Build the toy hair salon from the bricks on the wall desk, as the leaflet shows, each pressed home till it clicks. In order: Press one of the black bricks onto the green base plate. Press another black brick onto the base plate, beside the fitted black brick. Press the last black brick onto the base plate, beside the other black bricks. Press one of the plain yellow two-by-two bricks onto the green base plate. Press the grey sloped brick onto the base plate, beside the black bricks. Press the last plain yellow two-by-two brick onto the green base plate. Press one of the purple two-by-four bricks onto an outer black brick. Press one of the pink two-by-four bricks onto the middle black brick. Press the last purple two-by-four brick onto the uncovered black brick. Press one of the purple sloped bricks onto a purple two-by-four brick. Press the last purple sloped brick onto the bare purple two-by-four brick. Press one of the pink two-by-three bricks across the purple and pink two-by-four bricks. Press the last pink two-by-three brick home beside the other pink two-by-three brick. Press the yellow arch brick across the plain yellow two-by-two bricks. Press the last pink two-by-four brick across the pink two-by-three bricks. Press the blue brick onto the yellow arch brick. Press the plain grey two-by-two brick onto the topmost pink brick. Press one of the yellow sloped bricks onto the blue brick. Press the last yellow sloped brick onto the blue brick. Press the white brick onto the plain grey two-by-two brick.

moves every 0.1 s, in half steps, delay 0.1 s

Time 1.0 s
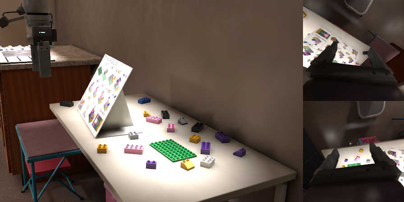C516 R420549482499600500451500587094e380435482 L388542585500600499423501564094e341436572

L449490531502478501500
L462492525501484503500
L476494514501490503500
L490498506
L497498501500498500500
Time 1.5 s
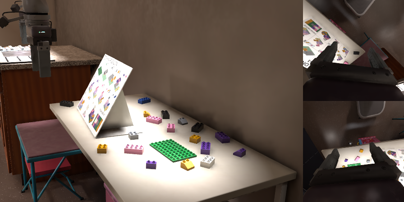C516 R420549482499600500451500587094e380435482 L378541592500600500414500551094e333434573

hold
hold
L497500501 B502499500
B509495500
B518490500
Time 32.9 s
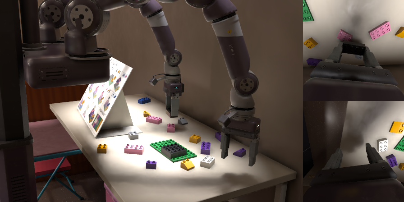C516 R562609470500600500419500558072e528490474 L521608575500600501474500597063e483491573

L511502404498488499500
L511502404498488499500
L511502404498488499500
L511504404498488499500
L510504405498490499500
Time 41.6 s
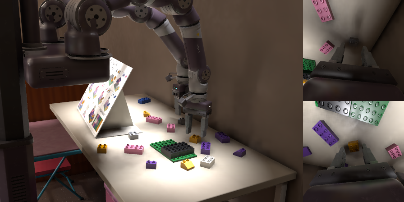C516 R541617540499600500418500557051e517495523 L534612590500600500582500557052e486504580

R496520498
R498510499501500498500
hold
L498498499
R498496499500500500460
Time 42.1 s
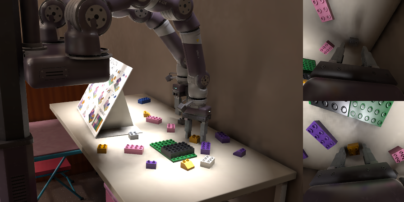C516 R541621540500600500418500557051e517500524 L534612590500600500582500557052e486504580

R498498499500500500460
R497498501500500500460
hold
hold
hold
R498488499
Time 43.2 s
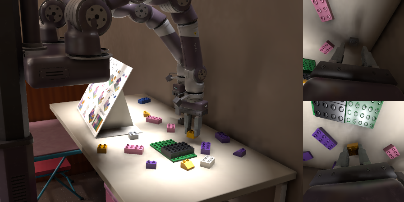C516 R537615539500600500423500564030e515494524 L534612590500600500582500557052e486505580

R431492488500536500500
R431498488499534502500
R444504490499528502500
R456506493500522500500
R472508494500516500500
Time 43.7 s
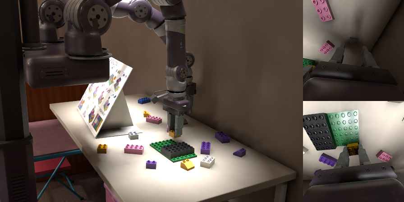C516 R520614536500600500445500584030e509489527 L534612590500600500582500557052e486505580

R481508497500510500500
R490506497
R496504498
R498502499e511504508
hold
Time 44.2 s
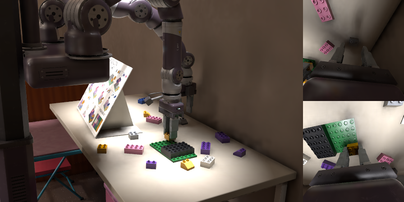C516 R517617536500600500450500587030e508490528 L534612590500600500582500557052e486505580

hold
hold
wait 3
R500504500 L496512500
R500508500 L496524500
R498508499 L497528501
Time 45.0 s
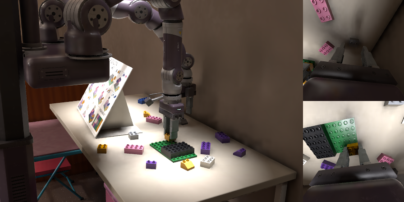C516 R517617536500600500450500587030e508491528 L534614590500600500582500557052e486506580

R497506501 L497528501
R497504501 L498526499
R498504499503500499500 L498518499
R498504499 L498510499
hold
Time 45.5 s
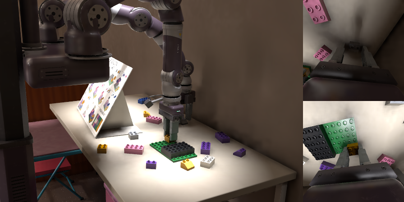C516 R517619536501600501450500587030e509492528 L534621590500600500582500557052e486513580

hold
hold
R498510499 L498498499500500500460
R498516499 L498498499500500500460
R498518499 L497498501500500500460
R498518499 L497498501500500500490
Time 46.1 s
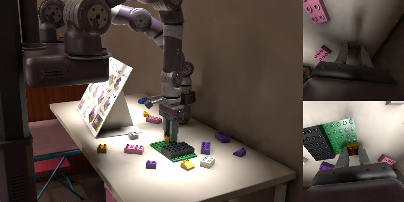C516 R517619536501600500450500587030e510493529 L534621590500600500582500557031e486514580

L500500500500500500490
L503500499500500500490
hold
L500498500
hold
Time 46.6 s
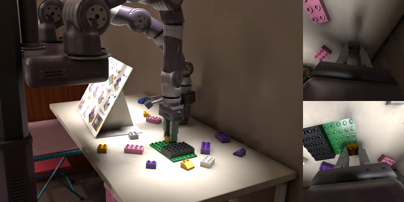C516 R517619536501600501450500587030e510493529 L534621590500600500582500557031e486514580

hold
hold
hold
hold
L502500501
hold
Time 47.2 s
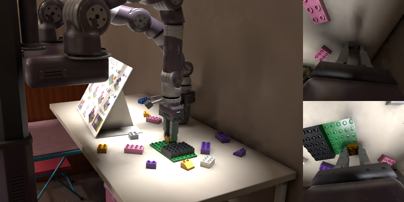C516 R517619536501600501450500587030e511493530 L534621590500600500582500557031e486514580

hold
L503498499
hold
hold
L500500500
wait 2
R498508499
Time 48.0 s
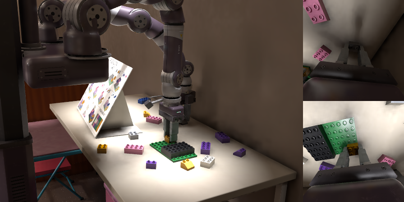C516 R517619536500600501450500587030e511493530 L534621590500600500582500557031e486514580

R498502499500500500510
R498500499
hold
hold
R496494498
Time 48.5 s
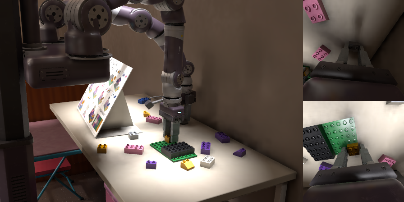C516 R517620536500600501450500587040e511493530 L534621590500600500582500557031e486514580

R496474498
R501456498498502499510 L497496501
R515458492497506501500 L497488501
R532468483499512502500 L497476496500496500500
R553476474500520500500 L495470488499486502500
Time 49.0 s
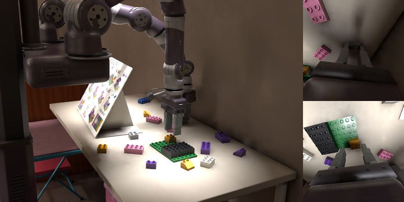C516 R520611535500600500453500588050e510486528 L534620590500600500582500557031e486513580

R573482466500526500500 L493468476499472502500
R584488461500530500500 L489468462500454500500
R591494458500532500500 L486468454500442500500
R593496457500534500500 L483470450499438502500
R593498457499536497500 L484472449499434502500
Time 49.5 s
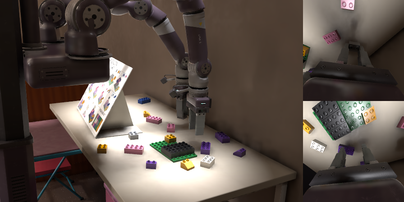C516 R541608525499600500478499598050e519484515 L532611581500600500554499584031e486502576

R595498458499534497500 L484480449499434502500
R595500458498534499500 L484486449498434499500
R587500460498532499500 L483490450498434499500
R578500465499528497500 L484492450499436502500
R562500474499522497500 L484494450499436502500
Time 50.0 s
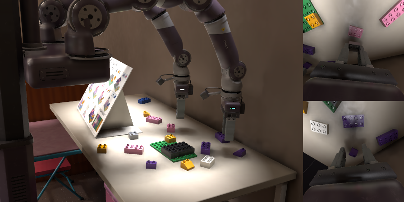C516 R567608514499600500510500600050e528493504 L528607567500600500495500600031e485494567

R542500481499516497500 L483496450498436499500
R521500491 L485498451498436499500
L483498450497434501500
R497498501500502500500 L483498450498434499500
L483498450500434500500
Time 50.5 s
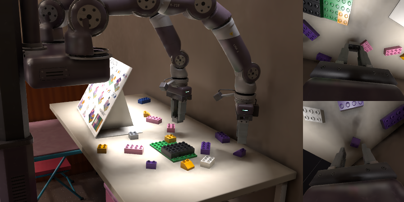C516 R575609510500600500519500598050e530498500 L525606553500600500438500579031e484492558

L483498450500434500500
L483500450498434499500
L483502450498436499500
L483502450497434501500
L485502451497434501500
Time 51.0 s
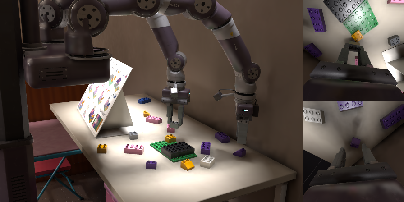C516 R575609510500600500520500598050e530499500 L521607539500600500404500528031e483491549

L485504451500436500500
L483508450500436500500
L485510451498436499500
L488510459498446499500
L489508469500458500500
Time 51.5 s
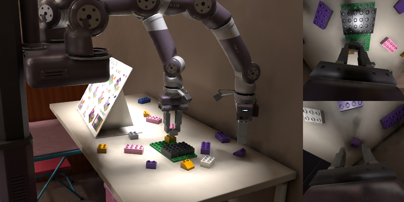C516 R575609510500600500520500598050e530499500 L517609526500600500405500468031e481493540

L491508479500472500500
L495508488498486499500
L496506495498494499500
L497504501
L497502501
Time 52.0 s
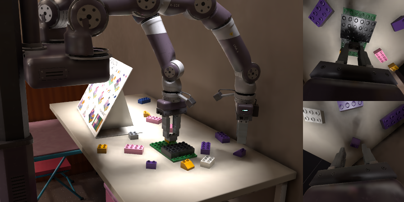C516 R575609511500600500520500598050e530499500 L516612522500600500413500451031e480496537

L497500501
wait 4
R496498503 L495498502
hold
hold
hold
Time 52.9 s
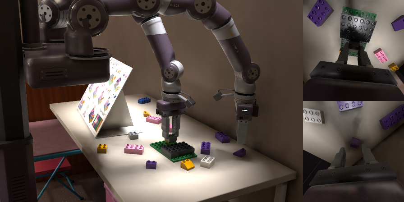C516 R575609511500600500520500598050e530499500 L516612522500600500413500451031e480496537

L497498501
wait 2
L496506503
L495512502
L496516500500500500500
L498518499
L498518499500500500500
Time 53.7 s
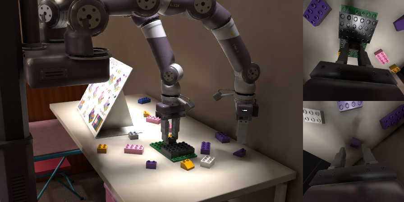C516 R575609511500600500520500598050e530499500 L515615522499600500413499451031e480498536

L498514499
L498510499
L497506501
L497504501
L497504501
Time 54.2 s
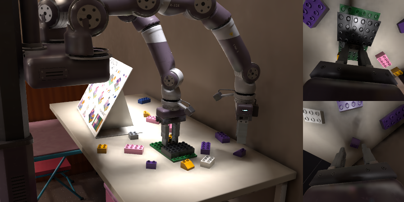C516 R575609511500600500520500598050e530499500 L516619522499600500413499451031e481502536

hold
hold
L497510501
L497516501
L496516503
L496518503500500500500
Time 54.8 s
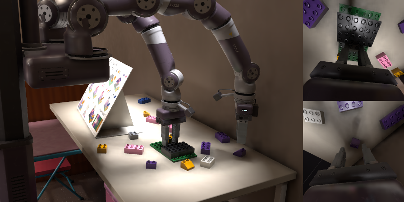C516 R575609511500600500520500598050e530499500 L516620522499600500413499451031e481504536

hold
R502498501
R502498501
hold
hold
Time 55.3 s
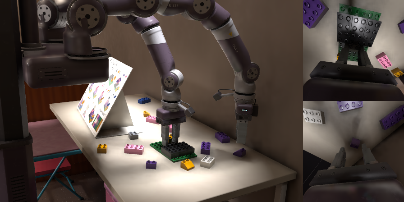C516 R575609511500600500520500598050e531499500 L516620522499600500413499451031e481504536

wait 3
L496508503
L496500503500500500510
L496498503
L497496501
hold
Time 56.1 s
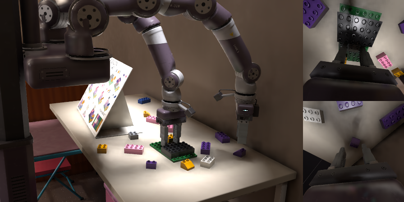C516 R575609511500600500520500598050e530499500 L516620522499600500413499451041e481503536

R494496499 L496494500
R493498487 L497474501
R490500472 L495456502501502498510
R485498456 L482458504501508498500
R482496445 L464468508500514500500
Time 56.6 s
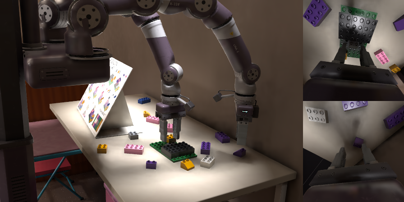C516 R574609507500600500520500598050e531498498 L515613522500600500412500452051e480498536

R483496452 L443478513500522500500
R487498466 L431484515500528500500
R492498482 L435490515500524500500
L453494511500518500500
L475498505
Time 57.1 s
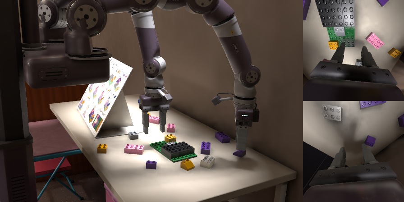C516 R571609497500600500520500598050e531494491 L500609525500600500404500471051e476487536

hold
L497498501
hold
B499500500
B490500500
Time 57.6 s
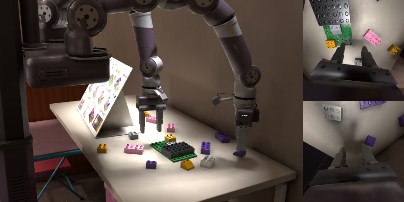C516 R571609497500600500520500598050e531494491 L498609526500600500404500474051e475486536

B476500500
B462500500
B456500499
B460500499
B471500500
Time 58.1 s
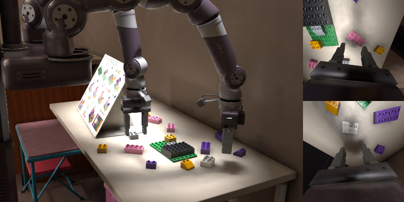C516 R555608488500600500520500598050e518493484 L483608517500600500403500474051e462485529

hold
hold
L510504507
hold
hold
